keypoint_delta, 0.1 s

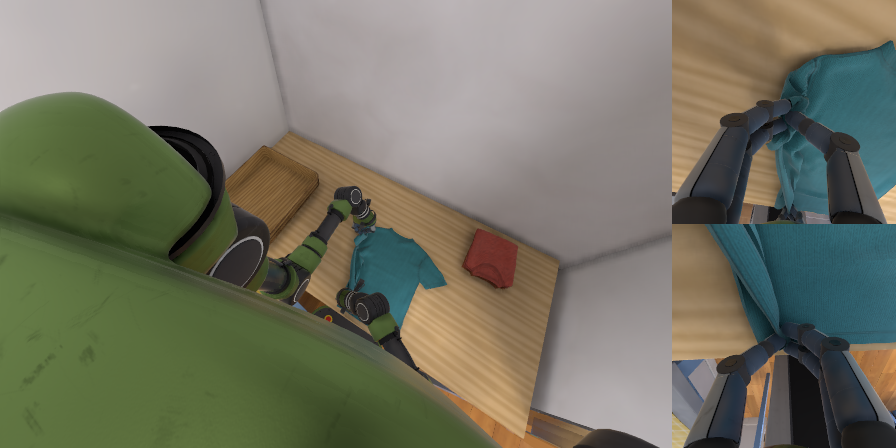R 42 909 117, 0 100 0, 86 0 -52, 0, tips 0 -6 146, 12 6 148, -12 5 147. L 110 875 416, 1 100 2, 94 0 -35, 0, tips 0 10 144, 12 -2 145, -12 -1 146. Base. Camera 935, 0 89 45, 100 0 0

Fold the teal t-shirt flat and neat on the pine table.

Rt500526485i500478488m500481490 L518499486502500501503500504t500480490i500514492m500517491 B500500500
